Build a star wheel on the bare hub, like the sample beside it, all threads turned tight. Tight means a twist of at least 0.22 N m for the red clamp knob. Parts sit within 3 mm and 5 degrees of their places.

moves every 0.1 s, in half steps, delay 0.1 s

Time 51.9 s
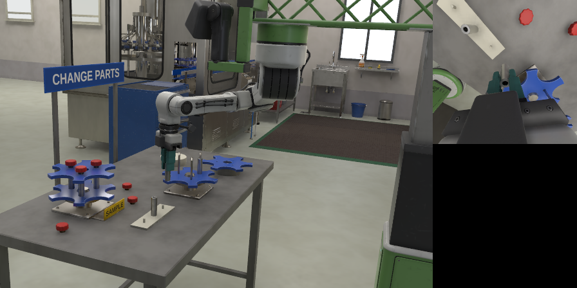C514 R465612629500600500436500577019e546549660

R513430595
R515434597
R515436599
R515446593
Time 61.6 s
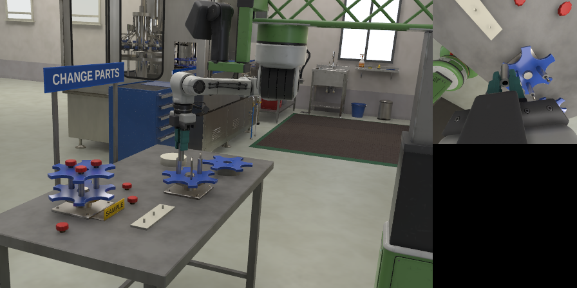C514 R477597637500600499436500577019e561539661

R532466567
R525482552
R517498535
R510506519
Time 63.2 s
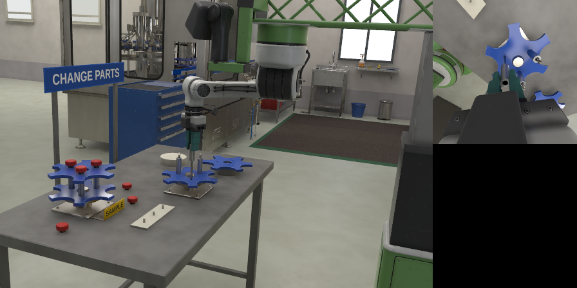C514 R484605651500600500436500577019e569544659

hold
hold
R500520500
R500546500
R500560500
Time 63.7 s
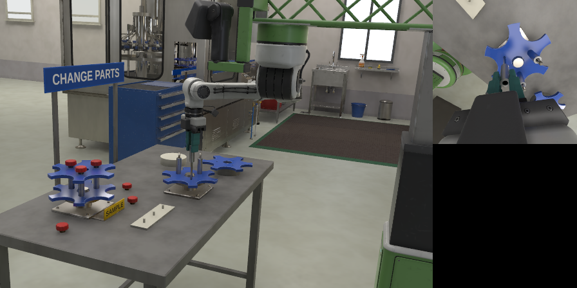C514 R484607651500600500436500577019e569545658

R500560498
R500550500
R500540500
R500526500
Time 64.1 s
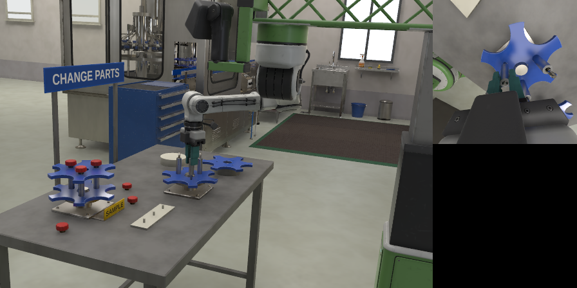C514 R484620651500600500436501577019e569554656

R500518500
hold
hold
R500502500500500500540
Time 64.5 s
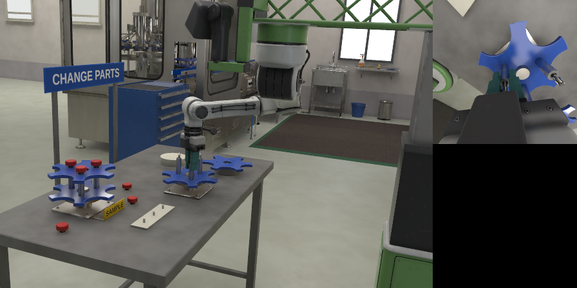C514 R484623651500600500436500577019e569555656

R500502500500500500540
R500502500500500500540
R500502500500500500540
R500500500500500500540
R500498500500500500539
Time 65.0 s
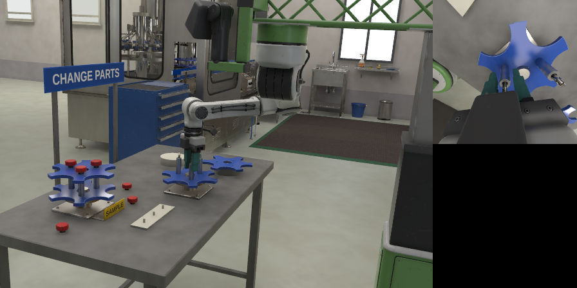C514 R484624651500600500436500577042e569555656

hold
hold
hold
hold
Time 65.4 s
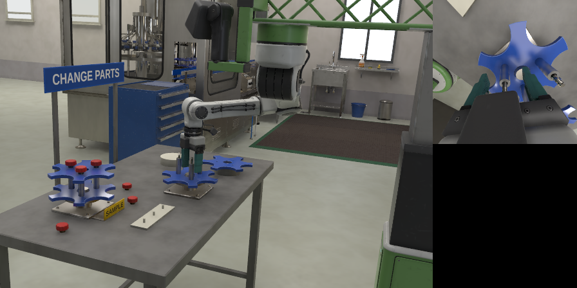C514 R484624651500600500436500577072e569555656

R502496500
R502480498
R500462500
R500442500
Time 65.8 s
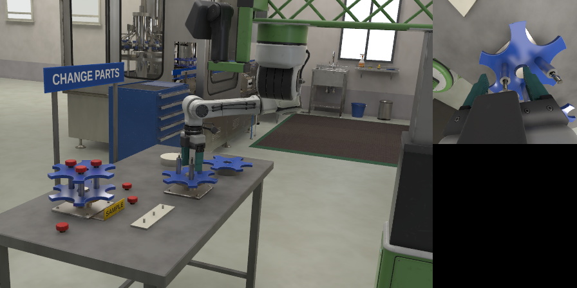C514 R484621651500600500436500577072e569554656

R503430506500502500500e505452512
R517432533500512500500e519452506
R534446565500522500500
R547472590500528500500
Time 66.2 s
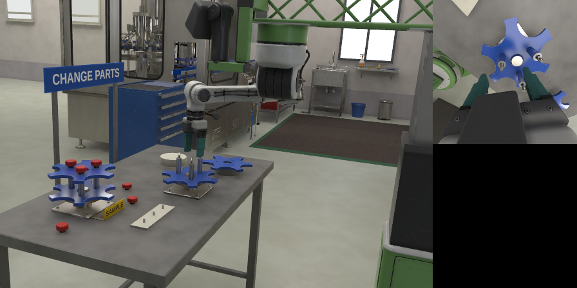C514 R487606658500600500442500582072e573544658

R552494602500530500500
R552510604500530500500
R552518604500528500500e523500492
R552524602500528500500
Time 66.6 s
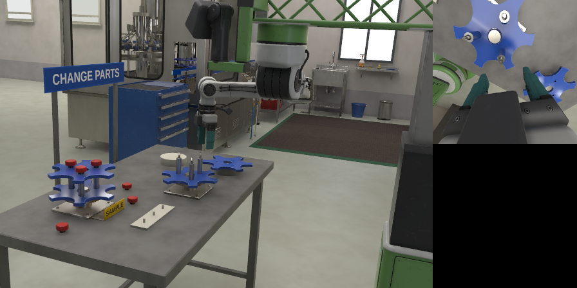C514 R498607679500600499461501592072e580544655

R552528602502530500500
R552534600502530500500
R549538598502528500500e492512501
R547544594500528500500e482512504
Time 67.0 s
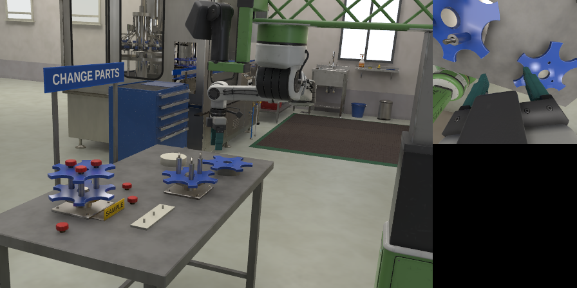C514 R509614701500600499481501598072e581547655

R545548590500528498500
R539552577502526498500
R530550559502522500500
R517544537502516500500
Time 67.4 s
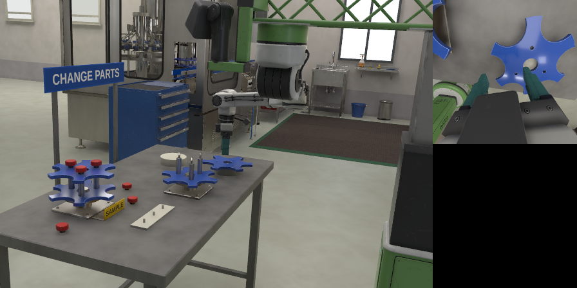C514 R516623716500600499498501600072e576550655

R508536519502510500500
R501522506
R500506502
hold
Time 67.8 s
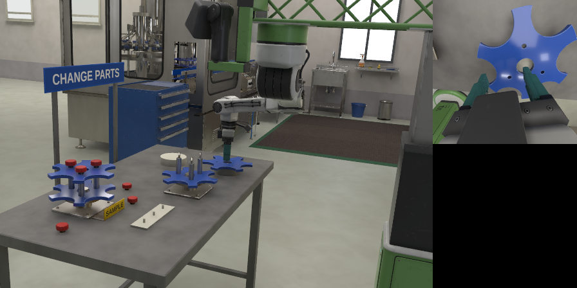C514 R518630720500600500504500600072e572554655

hold
hold
R504524504
R509546505e490518497
R506552503e486520497
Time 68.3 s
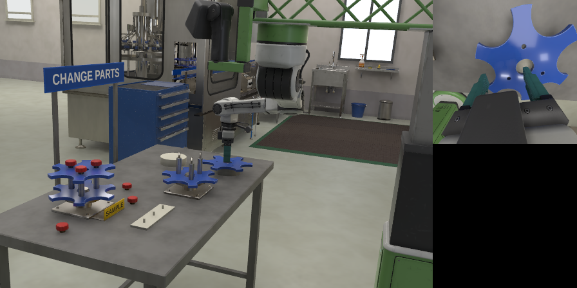C514 R519635720500600500504500600072e571556655

R502538502500502500500
R500522500
hold
hold
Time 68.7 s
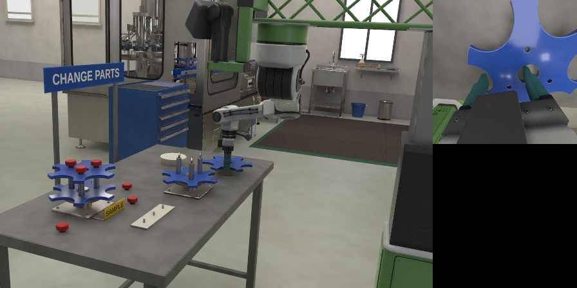C514 R519640720500600499505500600072e569558655

hold
R500498500500500500460
R500500500500500500460
R500500500500500500460
R500500500500500500460
R500498500500500500460
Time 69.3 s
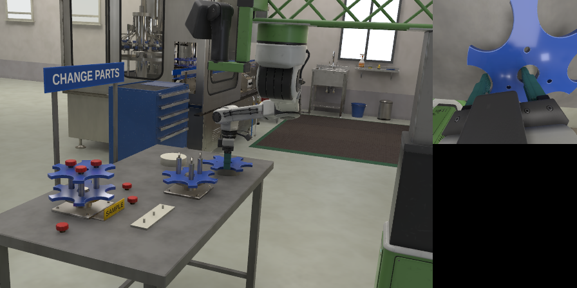C514 R519640721500600499505501600061e569558655

R500498500500500500490
R500496500500500500490
R500490500500500500490
R500474498
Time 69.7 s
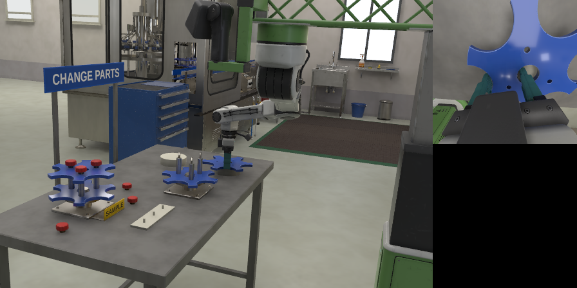C514 R519640720500600499505501600058e569558655

R496454496502502500500
R485432487502506500500
R472418475500508500500e523458506
R458416460500508500500
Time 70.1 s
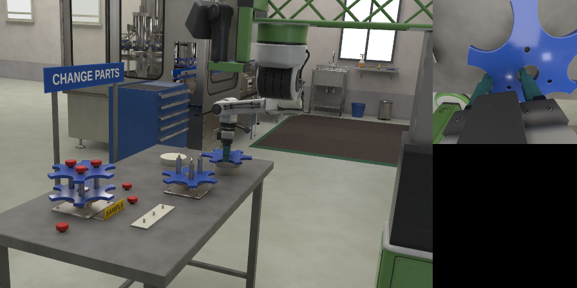C514 R517629719500600500508500600058e572555655

R449424445500510500500
R442436433500510500500
R441446427500510500500e502482504
R440456421500510500500e498484504
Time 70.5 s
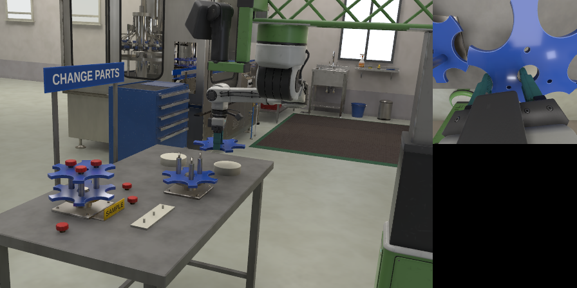C514 R506614707500600500515500599058e575548656

R442460415500508502500e494490505
R443466411498508502500e492498503
R445474409498510500500e488502503
R447480407500510500500e480500506
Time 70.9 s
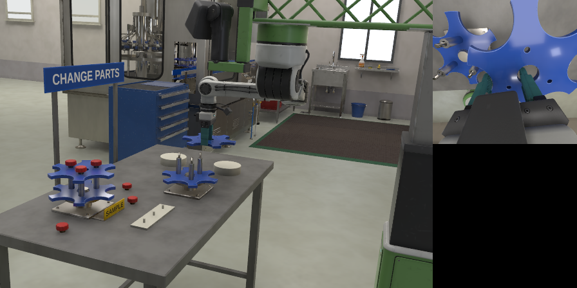C514 R493606686500600500523500597058e574546657

R449484404500508500500
R453488404500508500500
R457494404500510500500
R464498411500508500500e472510505
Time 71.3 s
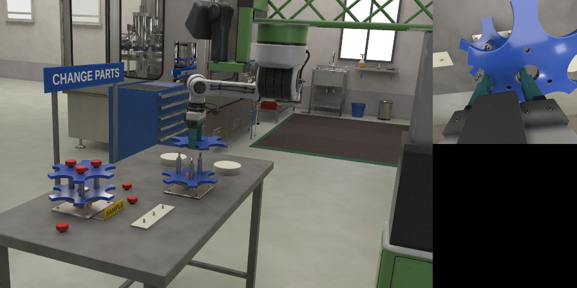C514 R483604666500600500530500595058e568548658

R471506422500506500500e470512503
R478512442500506500500e476516500
R486516461e488514499
R494514480500502500500
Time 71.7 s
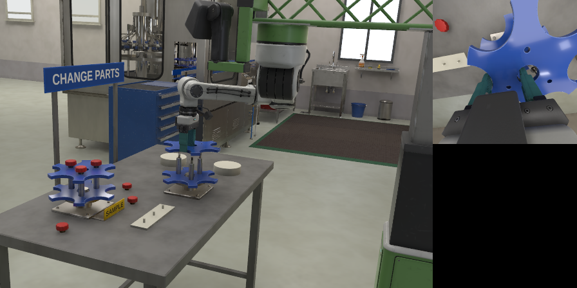C514 R478606653500600500534500594058e564551658

hold
R500500498
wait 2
R500500500
R500504500
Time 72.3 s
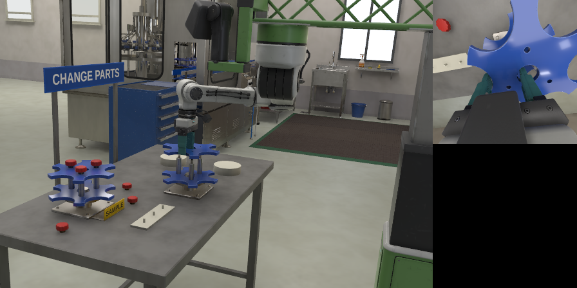C514 R478608652500600500534500594058e564552658

R500510500
R500516500
R500518500
R502518500
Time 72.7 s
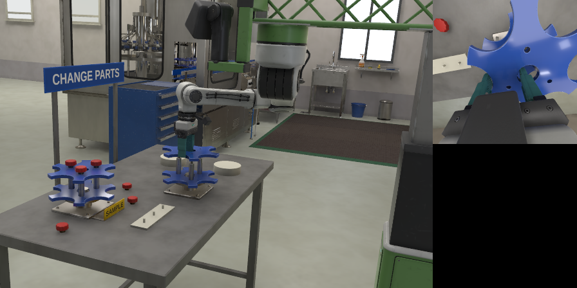C514 R478611652500600500534500594058e564554657

R502518500
R500516502
R500508500
R500502500
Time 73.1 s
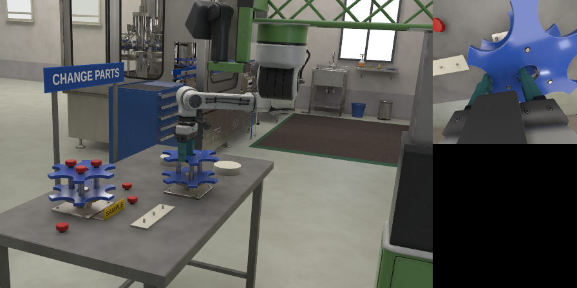C514 R478614652500600499534500594058e564556657

hold
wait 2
R500506500
R500514500
hold
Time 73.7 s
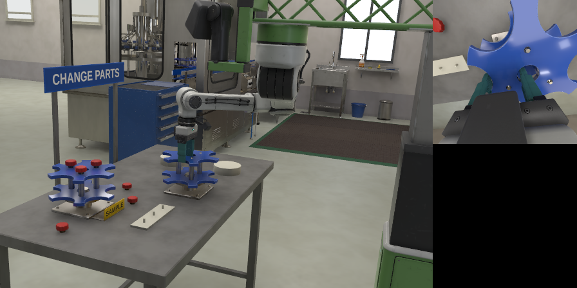C514 R478616652500600500534500594058e564557657

hold
hold
R502502500500500500511
hold
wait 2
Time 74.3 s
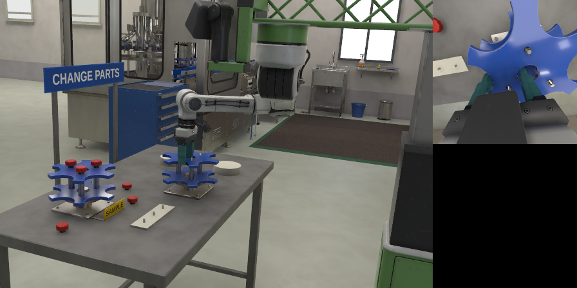C514 R478617652500600500534500594059e564557656

hold
hold
R500482500
R500454500
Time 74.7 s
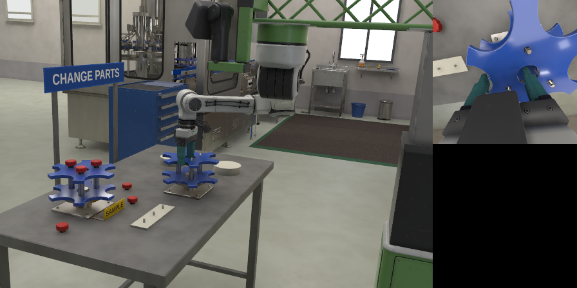C514 R478617652500600500534500594069e564557657

R485438507498510496500e475460516
R456438522495528488500
R431448533493542485500
R417460534491548485500
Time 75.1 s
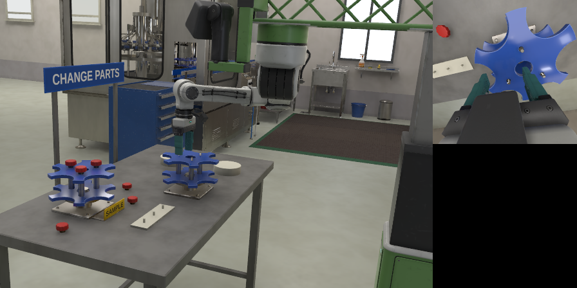C514 R472605655505600497546500589069e552549660

R408474529489548485500
R401488517487548485500e381478493
R405506497487548487500
R415528472487548487500
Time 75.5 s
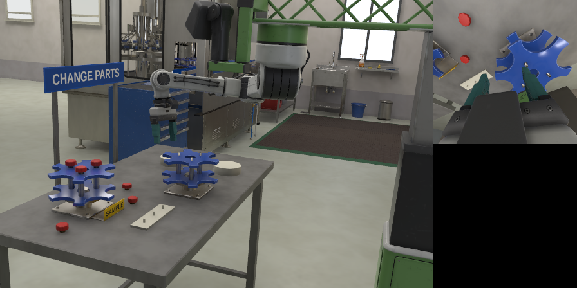C514 R452600660513598485574501567069e528545659

R433550448485548489500
R452564434485548491500
R471574428483548494500
R481578427484546496500e504560482
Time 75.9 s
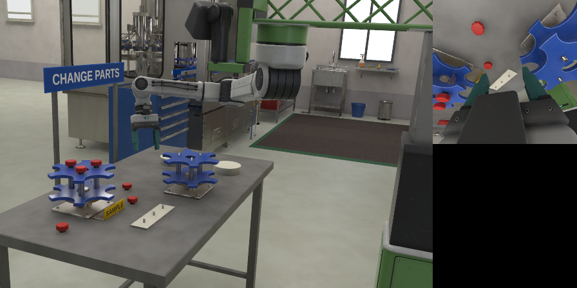C514 R440609651513595471591500542069e518551654

R485580429482546498500e514564481
R487578431482548498500e522568478
R488574439482544500500e524566478
R489566449484538501500
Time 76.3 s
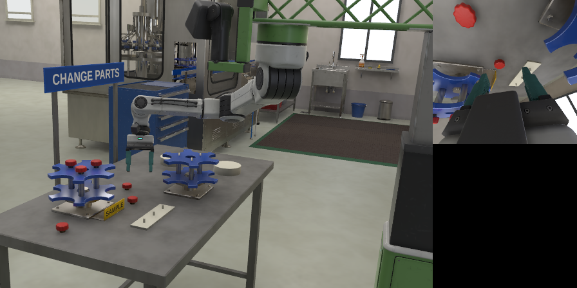C514 R436628634502589454600500504069e521568649

R490554461488530501500
R493538471492522501500
R496522482496514500500
R499510494498506502500
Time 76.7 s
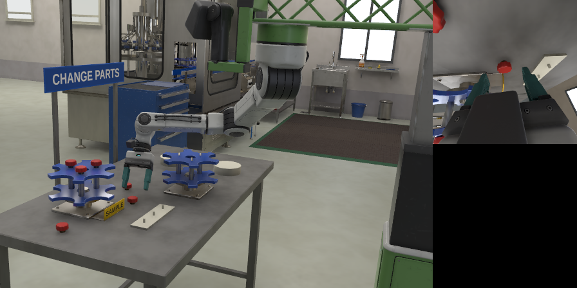C514 R435638627493585448599500485069e523575646

hold
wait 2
R500498500500500500476
hold
hold
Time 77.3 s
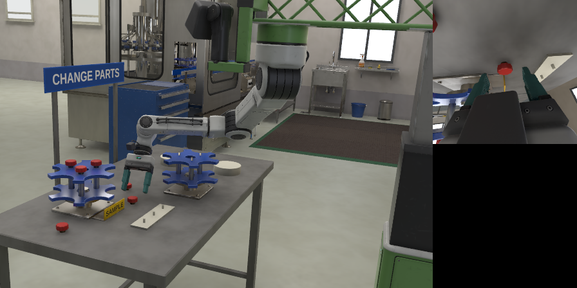C514 R434639626490585448598501483069e524577645

hold
hold
hold
hold
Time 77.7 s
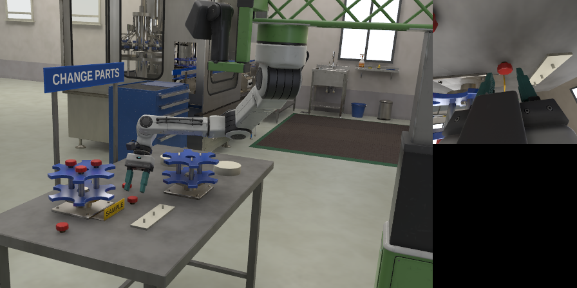C514 R434639626490585448598501483045e524577645

hold
R499510492500502500500
R496528482500508500500
R496538476500512500500
R496534480500510500500
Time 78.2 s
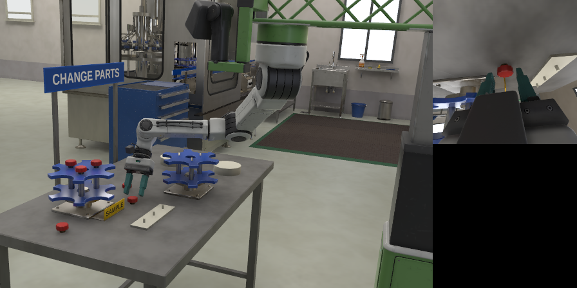C514 R434644623488585448598500478045e525580643

R499522486500506500500
R499510494
hold
hold
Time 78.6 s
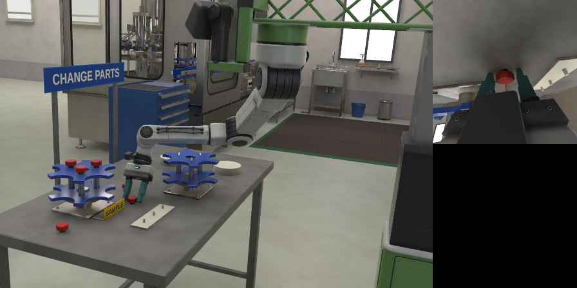C514 R433647621487585449597500475045e526582642

hold
R500498500500500500460
R500498500500500500460
R500498500500500500460
hold
R500500500500500500464
hold
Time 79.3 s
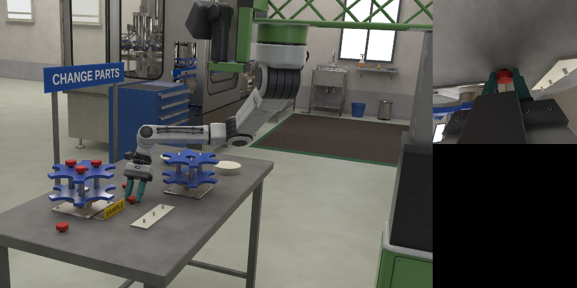C514 R433647621487585449597500475033e526582642

R500498502e501492506
R500492504
R507474511500484500500
R518450522500454500500
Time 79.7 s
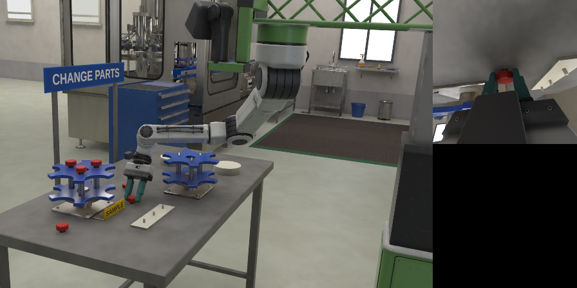C514 R434646622487585448597500476033e525580643

R527428534500428500500
R535414535500412500500
R543408534500406498500e446420519
R551408533500404498500e456412522
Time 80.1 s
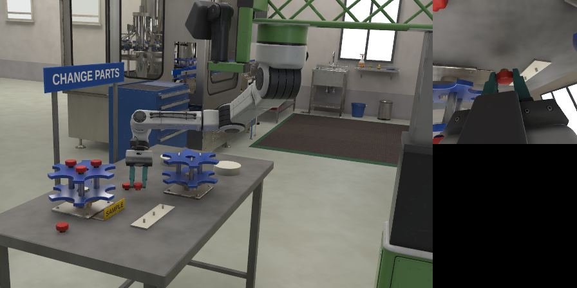C514 R440631629514585449596501528033e515566648

R555410533500404498500e467386529
R559412533500404500500e477362532
R565414534500404498500e484350526
R569418534500404498500e496346516
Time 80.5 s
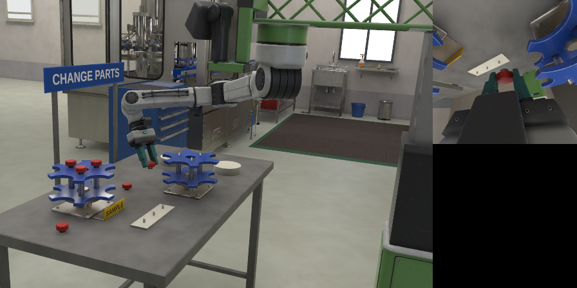C514 R451612636543585470556501583033e510539654

R575424531500404498500e511364511
R579432531500404498500e533382509
R583446532500404498500e553398509
R588462534500406500500e569420512
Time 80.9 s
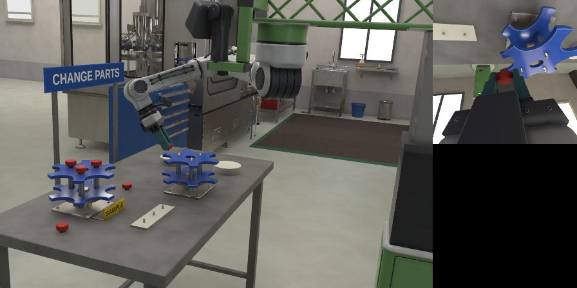C514 R467597643552585505489500599033e516514656

R582484535500414500500e580452515
R565510532500426498500e568482514
R543524526500442498500e551498511
R526526520500458500500e533504507
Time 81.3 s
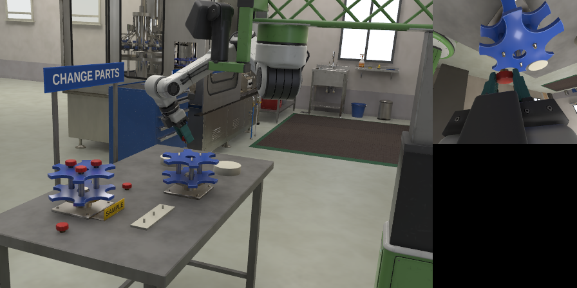C514 R482596650541585534436501577033e530507659

R513520513500474500500
R505510506500488500500
hold
hold
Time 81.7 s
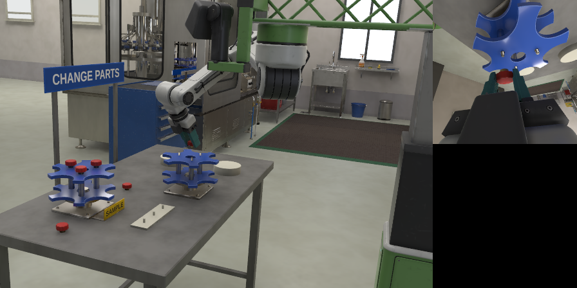C514 R484599652535585540424501565033e533508659

R500520500
R500542500
R500546500
R500536500
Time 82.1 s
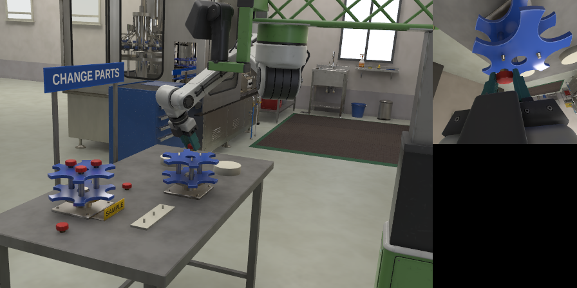C514 R484605652535585540424501565033e531513660

R500528500
R500522500
R500512500
hold
